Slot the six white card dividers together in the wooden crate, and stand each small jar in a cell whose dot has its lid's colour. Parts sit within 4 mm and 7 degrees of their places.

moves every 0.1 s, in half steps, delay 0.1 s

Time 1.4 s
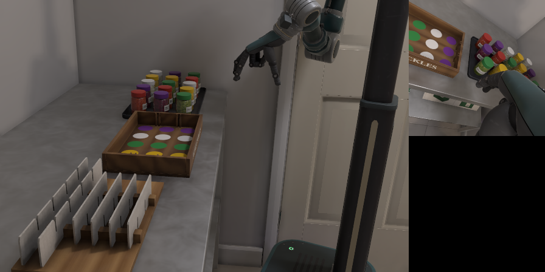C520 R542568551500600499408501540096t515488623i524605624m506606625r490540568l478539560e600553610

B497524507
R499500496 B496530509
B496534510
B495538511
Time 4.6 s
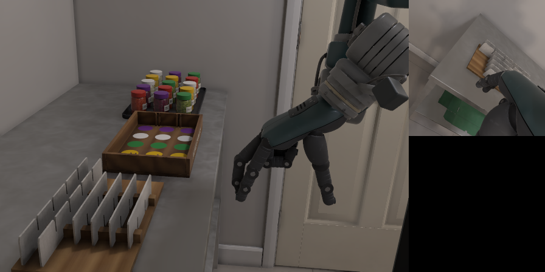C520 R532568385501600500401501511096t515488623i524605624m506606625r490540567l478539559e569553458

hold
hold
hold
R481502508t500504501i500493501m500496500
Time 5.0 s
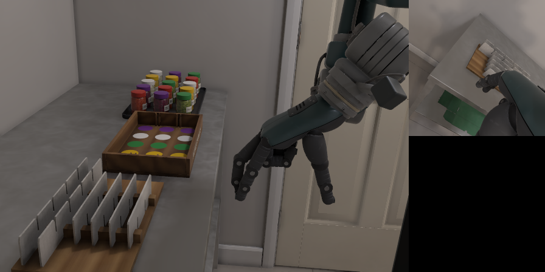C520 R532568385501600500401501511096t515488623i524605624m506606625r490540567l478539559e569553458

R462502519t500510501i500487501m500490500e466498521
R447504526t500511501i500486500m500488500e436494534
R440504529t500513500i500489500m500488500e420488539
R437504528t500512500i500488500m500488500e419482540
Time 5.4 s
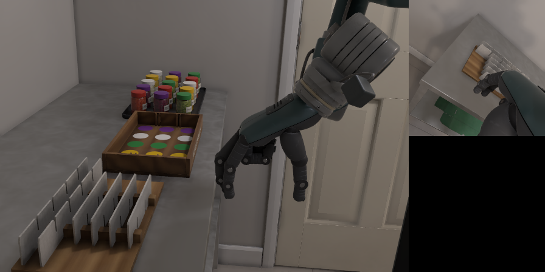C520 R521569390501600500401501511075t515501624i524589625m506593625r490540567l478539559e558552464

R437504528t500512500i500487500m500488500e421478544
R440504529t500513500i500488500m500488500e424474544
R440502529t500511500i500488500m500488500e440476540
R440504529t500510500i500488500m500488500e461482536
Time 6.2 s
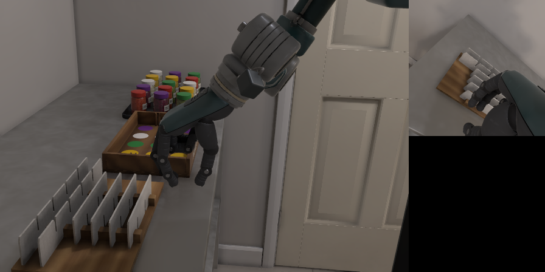C520 R494572403500600500400500510020t515528625i524562626m506563626r490540567l478539559e536543480

R440504529t500504500
R440504529t500502499i500498499m500498499r500500499
R439504527t500508498i499496499m500496498r500501498l501500499
R439504527t500501500i499500500m500499500r500500499l501500500
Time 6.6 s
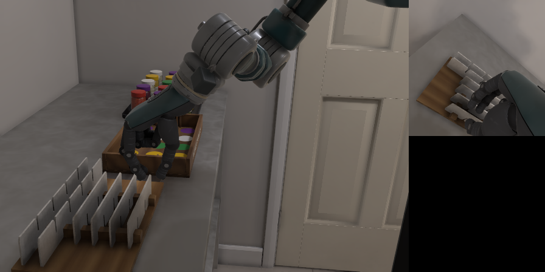C520 R482573409501600500400501510013t515532624i524559625m506561625r490540566l478539559e533541484

R440504529t500504500i500499500m500498500r500500499e478482522
R440504529t500498501i501503501m500501501r500500501l500500501e477480520
R440504529i501502500
R440504529
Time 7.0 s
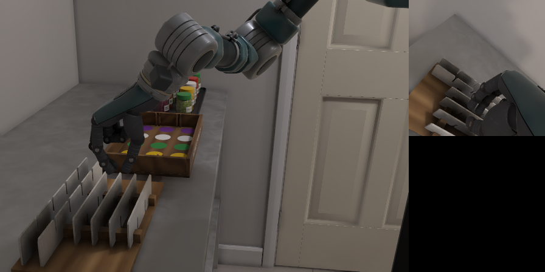C520 R468574415501600500400501510010t515534624i524559625m506559625r490540566l479539560e529537488

R440504526m500501500
R439504527499498503500
R439504527
R440506529
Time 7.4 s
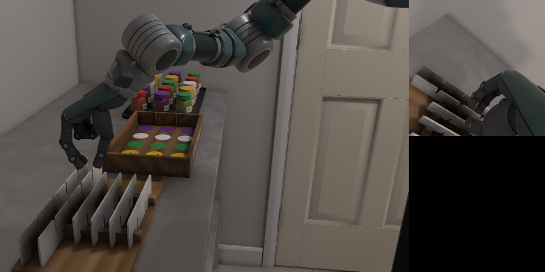C520 R453575423500600500400500509012t515533624i524560625m506560625r490540566l479539560e525533490

R443510526e478478503
R448522523
R456536520
R473544511
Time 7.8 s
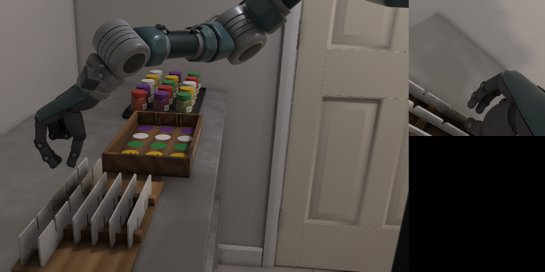C520 R441580428500600500400500509012t515533624i524560625m506560625r490540566l479539560e521530489

R489542502
R500526500
hold
hold
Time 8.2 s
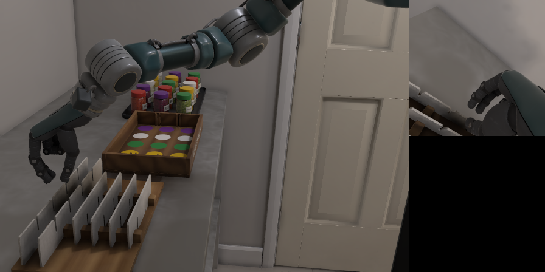C520 R440586429500600500400500509012t515533624i524560625m506560625r490540566l479539560e522531488

R503500498
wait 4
R502498496
hold
R503500498
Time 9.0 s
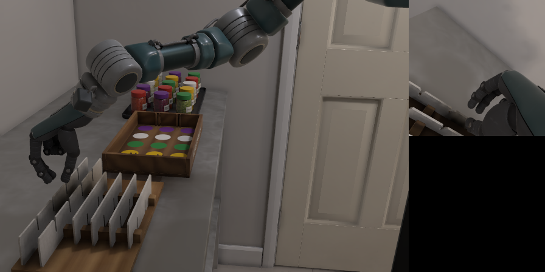C520 R440586429500600500400500509012t515533624i524560625m506560625r490540566l479539560e522531488

hold
R501510502
R499528506502498499500
R501542504
R501544502
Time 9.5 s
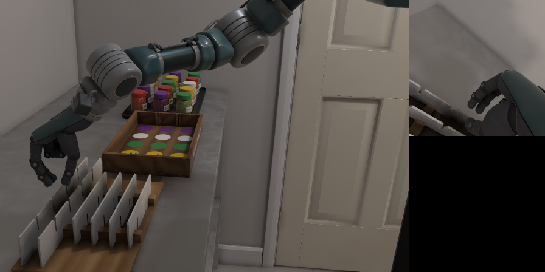C520 R440589429500600500400500509012t515533624i524560625m506560625r490540566l479539560e523532487

R502534499
hold
hold
hold
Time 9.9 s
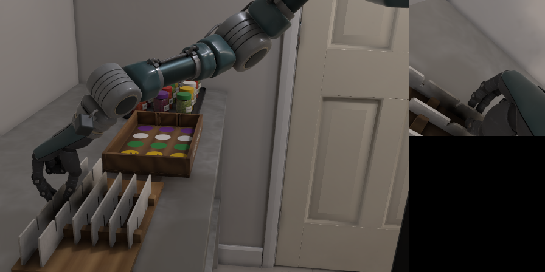C520 R440596430500600500400500508012t515533624i524560625m506560625r490540566l479539560e524533486

R502500499
Rt500503500i500498500m500497500
Rt500505500i500496500m500495500
Rt500505500i500496500m500495500
Rt500505500i500496500m500495500
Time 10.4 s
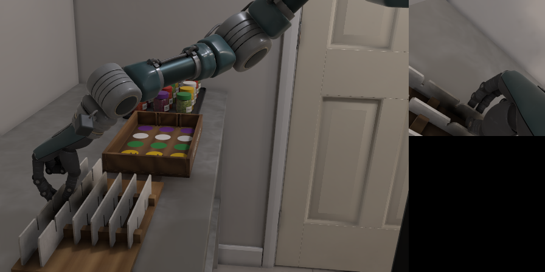C520 R440596430500600500400500508008t515535624i524558625m506558625r490540566l479539560e524533486

Rt500505500i500496500m500495500
Rt500503500i500495500m500498500
Ri500498500
Rt501509497i499498499m500496498r500500499l500500499
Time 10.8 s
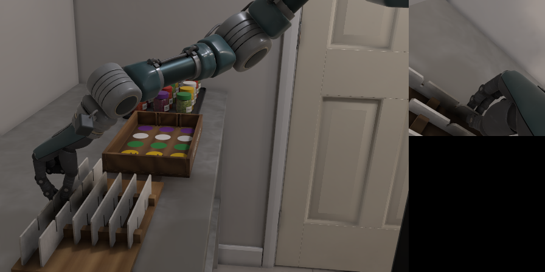C520 R440596430500600500400500508000t515539625i524554626m506554626r490540566l479539560e524533486

Rt501517494i498495497m499492496r500500497l500500497
Rt502520491i497492496m499490494
R503496498t502519492r500500497l501500497
R503476498i498491497m500490495r500500497
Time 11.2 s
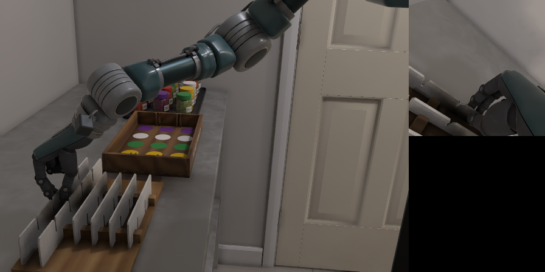C520 R440596430500600500400500508000t515541624i524554625m506554626r490540564l479539557e524533486

R502454499r500500497l501501498
R504428507r500500497l500500498e487484528
R508416519e487480542
R517438551r500501497l500500498e504488563
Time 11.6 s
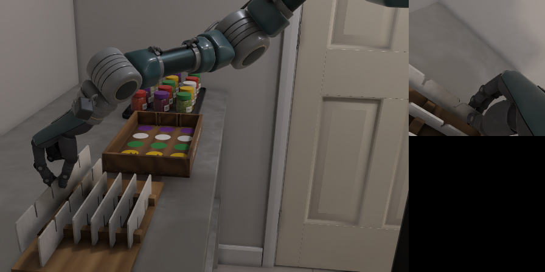C520 R440585431500600500400500508000t515541624i523554625m507553625r491540560l479540554e522530492

R528472580500500500500e526500581
R533492599e540502589
R534498600499500503500r499501498l500501499e545498588
R534500597e547492584
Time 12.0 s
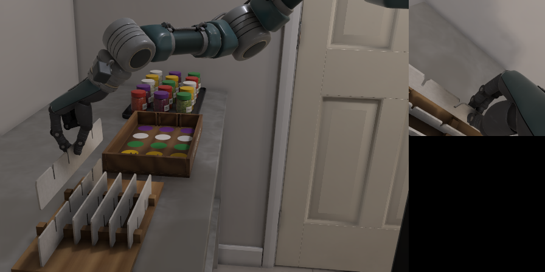C520 R446579448499600500400499508000t515541624i523554625m507553625r491541558l479540553e530530510

R533500596e548490581
R532498594501500502500r500502499l500501499e549484576
R533500596e550478575
R534500597
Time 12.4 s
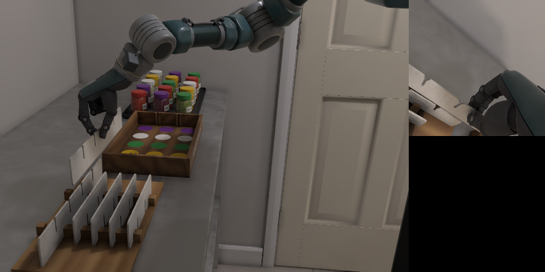C520 R452579467498600500400498508000t515541624i523554625m507553625r490542556l478541552e538528523

R533500599
R532498597501500502500
R533498596
R533498596
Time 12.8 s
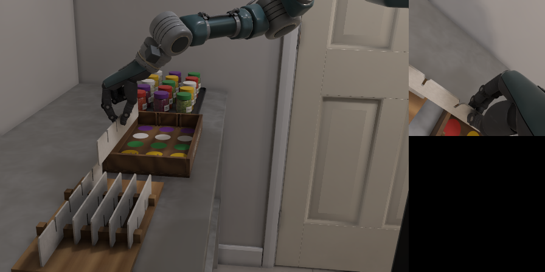C520 R460579491497600501400497508000t515541624i523554625m507553625r490543556l478542551e554520541

R533500596e551450555
R532500594499500503500e550446549
R530502588
R522514565
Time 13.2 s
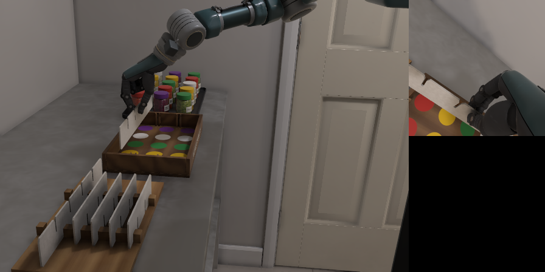C520 R466579510496600500400496509000t515541624i523554625m507553625r490543556l478542551e562512549

R514526534
R507520510
R502506499
hold
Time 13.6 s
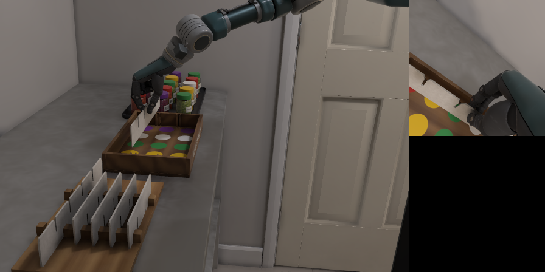C520 R469583519496600500400496509000t515541624i523554625m507553625r490543556l478542551e567509552

hold
R504508502501498502500
R503518505499496503500
R501526502498496501500
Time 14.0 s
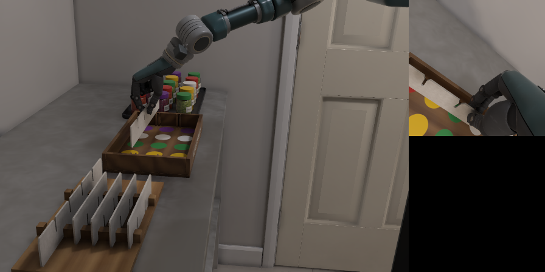C520 R469584520495600500400495508000t515541624i523554625m507553625r490543556l478542551e567509552

R501530497
R501532497
R502532499
R503534498
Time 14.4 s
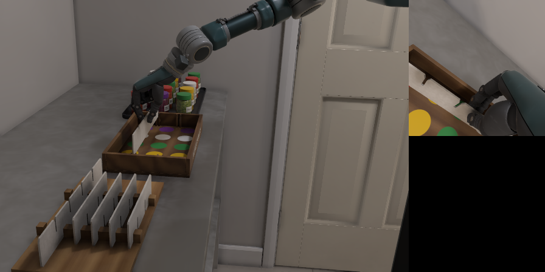C520 R469591520495600499400495506000t515541624i523554625m507553625r490543556l478542551e566513550

R503532498
R502526496
R502518496
R502510499
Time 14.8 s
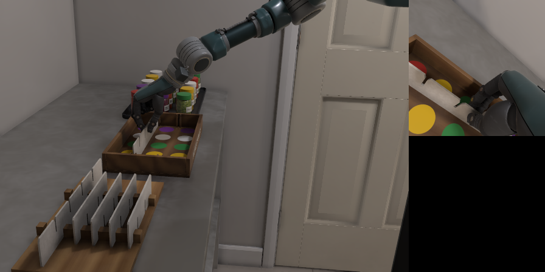C520 R469597520495600499400495506000t515541624i523554625m507553625r490543556l478542551e566516548

hold
hold
R502502499t501509497i499496498m499495497
R503500498t499500500i500499500m500499500
Rt500499500i500501500m500501500
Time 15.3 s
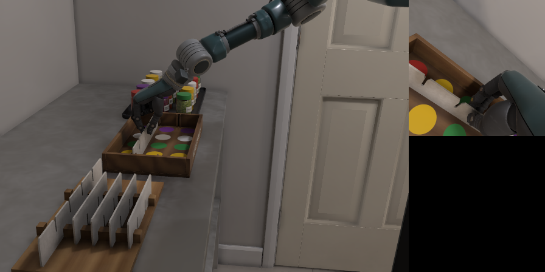C520 R469597520495600499400495506000t515541624i523554625m507553625r490543556l478542551e566516548

Rt500499500i500502500m500502500
Rt500499500i500502500m500502500
R502494499t500498500i500503500m500503500
R502474499t500495500i500505500m500505500r500498504l501498502
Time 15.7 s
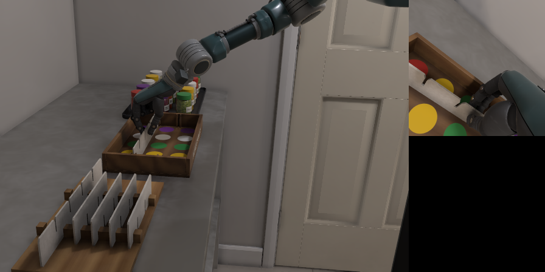C520 R469598520495600499400495506002t515539625i524556626m507556626r490543556l478542551e566516548

R501450494i500503500l501497503
R498436475i500502500m499502500r500498507l500498505
R491436451
R483460422t500499500r500500504l501499503e468514485
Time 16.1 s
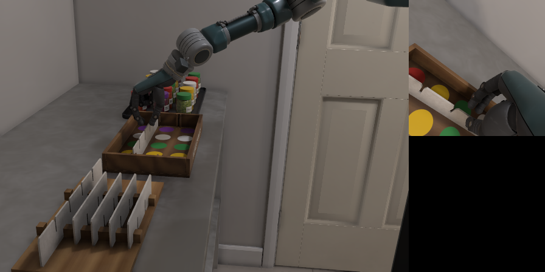C520 R469589518495600499400495507011t515534625i524560625m507560626r490541560l479539554e567512550

R478486399501502497500r500500502l501500502e456536467
R477502390r500500502
R477502390l500500501
R479504391l500500502
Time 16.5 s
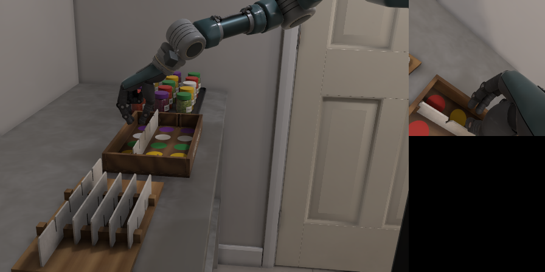C520 R463584496496600500400496507012t515533624i524561625m506560626r490541565l479539558e556522540

R478502392501500497500r500500501
R479504394e445534433
R478504392e446530430
R478502392500502500500e450528425
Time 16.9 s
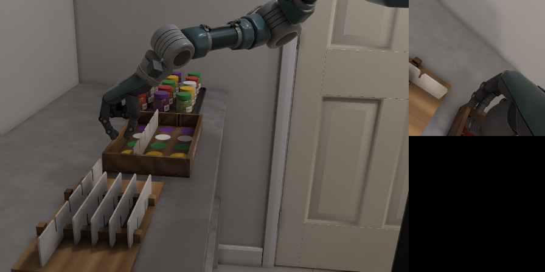C520 R458585473498600500400498507012t515533624i524561625m506560626r490541566l479539560e544530526

R478502392499502498500
R478502392
R478502392
R479502394502500499500
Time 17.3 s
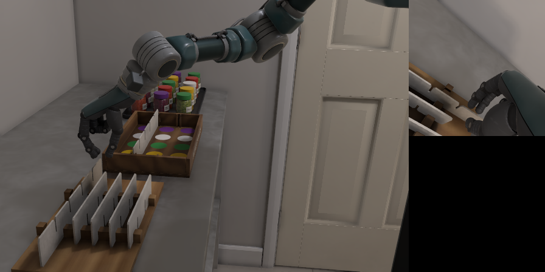C520 R453586450499600500400499508012t515533624i524561625m506560626r490541566l479539560e534535507

R481504397501502497500e458500413
R485502416
R490500442500500500500
R494500470
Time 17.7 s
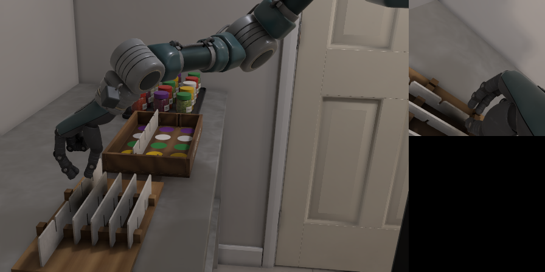C520 R449586432500600500400500509012t515533624i524561625m506560626r490541566l479539560e528535494

hold
hold
hold
hold
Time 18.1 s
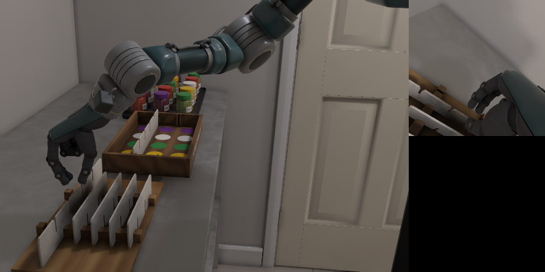C520 R448587429500600500400500509012t515533624i524561625m506560626r490541566l479539560e527535491

R503498498
R502510499
R500528500
R499542498
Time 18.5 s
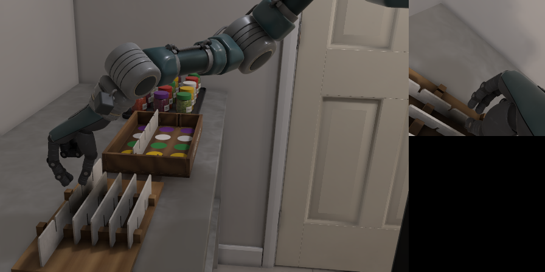C520 R448588429500600500400500509012t515533624i524561625m506560626r490541566l479539560e527535491

R499544498
R501532497
hold
R503502498
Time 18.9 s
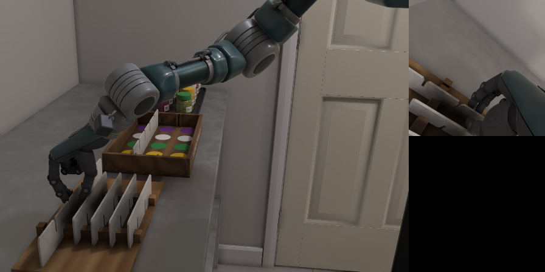C520 R447596429500600500400500509012t515533624i524561625m506560626r490541566l479539560e528537488

hold
hold
Rt500504500i500496500m500496500
Rt500505500i500495500m500495500
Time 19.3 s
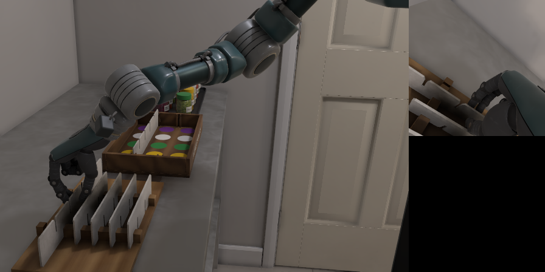C520 R447596429500600500400500509010t515534625i524560626m506559626r490541566l479539560e529537488

Rt500505500i500494500m500494500
Rt500505500i500494500m500494500
Rt500505500i500494500m500495500
Rt500503499i500498499m500498499
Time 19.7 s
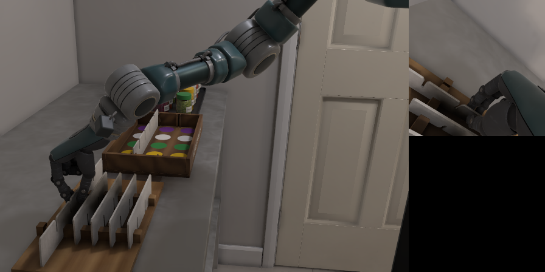C520 R447596429500600500400500509000t515538625i524553626m506553626r490541566l479539560e528537488

Rt501510496i499496498m500496497r500500498l500501498
Rt502517493i498493496m499493495r500500497l501500497
R502494499t502520492i498493496m499492496r500500497l501500497
R502472499t502521492i497491495m499491496r500500497l501501497
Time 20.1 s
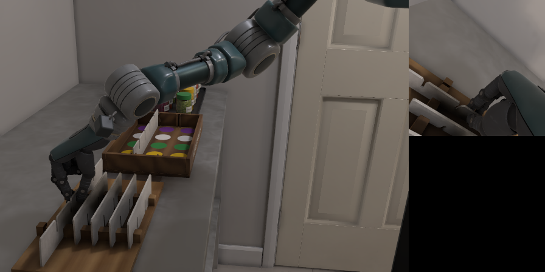C520 R447596429500600500400500509000t515539624i524553626m506553625r490541564l479539557e528537488

R503446501i497490496r500500497l501500497e487486516
R507422510t502519493r500500497l500500498
R513418527m500490495r500500497l500500498
R526448560
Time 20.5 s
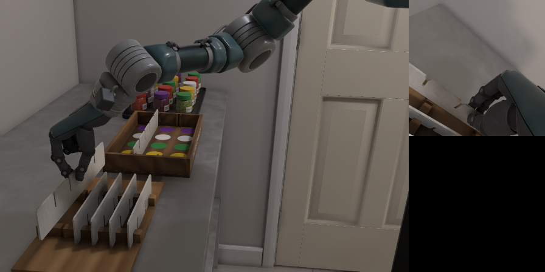C520 R448581432499600500400499509000t515540624i523553626m506553626r490540560l479539554e527534495

R538480585500500500500m499490495r500501497l500501498
R543496599e545498592
R543498599501500502500e548490593
R542500597r499501499l500501499e552486588
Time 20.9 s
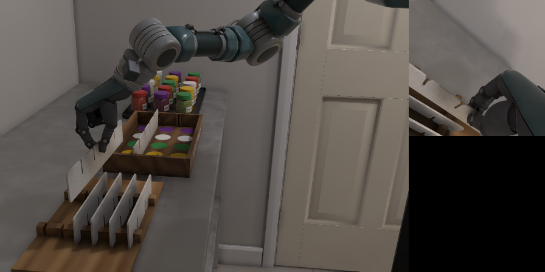C520 R457579452499600500400499509000t515540624i523553626m506553626r491541557l479540552e537534514

R542500595e556480583
R542500595500500500500e558474582
R540500596501500502500e561468580
R542500597e563464576
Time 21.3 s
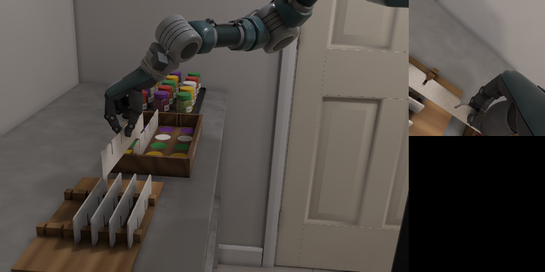C520 R465579470498600500400498509000t515540624i523553626m506553626r490542557l478541551e546530527

R543498596e564456573
R542500595501500502500e561448570
R540500596
R540498596
